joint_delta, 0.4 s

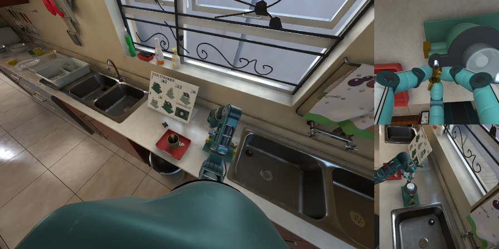R joints 0 29 100 30 -99 144, 550 54 172, 0 0 -100, -66 -76 0, 12, tips 0 -16 152, 10 6 151, -13 7 152. Torso joints 812. Base. Camera 99 30 799, 55 24 -80, 40 -92 0

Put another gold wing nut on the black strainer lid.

R499484484478542525488t500509496i495495497m509492495 B500500500
